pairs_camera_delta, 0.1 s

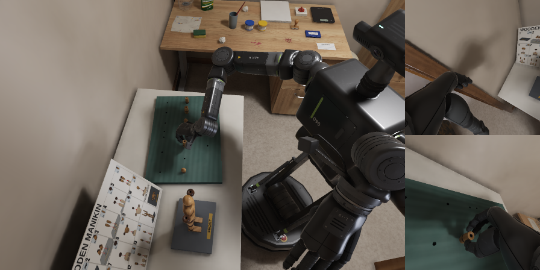R -85 30 1165, -3 53 85, -83 -49 27, 16, tips 15 31 124, 24 62 126, 7 61 126, -10 40 66, -21 39 59. L 199 209 486, 1 55 83, 58 -68 44, 96, tips 15 12 123, 21 -106 124, 4 -106 125, -13 -107 122, -28 -104 102. Base. Camera 1050, -1 -55 -83

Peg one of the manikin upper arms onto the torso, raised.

R: position x=+0 y=+2 z=+4 grip=-16 thumb thumb_x=+0 thumb_y=-1 thumb_z=+0 index index_x=+0 index_y=-4 index_z=+0 middle middle_x=+0 middle_y=-2 middle_z=+0 ring ring_x=+0 ring_y=+0 ring_z=+0 little little_x=+0 little_y=+0 little_z=+0 | L: position x=+0 y=+0 z=+0 | base forward=+0 left=+0 turn_left=+0.0
